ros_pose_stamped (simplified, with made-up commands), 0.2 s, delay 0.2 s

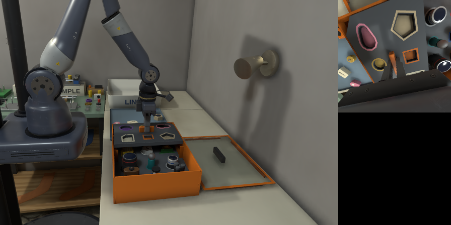R 408 18 116, 0 0 -100, 0 -100 0, 12. Base. Camera 269 -869 533, 23 90 -36, 97 -22 7
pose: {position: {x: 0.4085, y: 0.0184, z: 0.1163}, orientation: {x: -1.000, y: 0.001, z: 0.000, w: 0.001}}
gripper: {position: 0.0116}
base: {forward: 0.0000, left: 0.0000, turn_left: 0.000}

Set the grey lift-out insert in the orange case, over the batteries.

pose: {position: {x: 0.4086, y: 0.0183, z: 0.1061}, orientation: {x: -1.000, y: 0.001, z: 0.000, w: 0.001}}
gripper: {position: 0.0000}
